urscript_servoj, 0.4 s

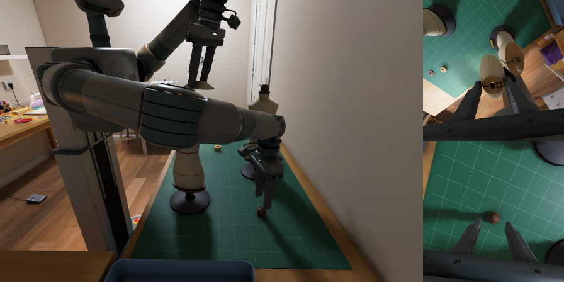R joints 88 33 -106 89 -92 73 -143, 654 -197 67, 0 0 -100, -34 94 -1, 54. L joints 129 0 -102 88 -37 92 54, 425 -89 436, -27 13 -96, -43 -90 0, 53. Torso joints 698. Base. Camera 563 -780 528, -13 91 -40, 99 13 -2
servoj([1.5364, 0.5753, -1.8523, 1.5619, -1.6075, 1.2719, -2.4884]) # right
rq_move(148) # right
servoj([2.2454, -0.0026, -1.7851, 1.5359, -0.6414, 1.6005, 0.9477]) # left
rq_move(149) # left
set_torso([0.698])
set_base([0.000, 0.000, 0.0000])

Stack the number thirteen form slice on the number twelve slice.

servoj([1.5367, 0.5734, -1.8525, 1.5612, -1.6078, 1.2726, -2.4871]) # right
servoj([2.2477, -0.1035, -1.7674, 1.5215, -0.5918, 1.4857, 1.1883]) # left
rq_move(154) # left
set_base([0.000, 0.000, -0.0003])
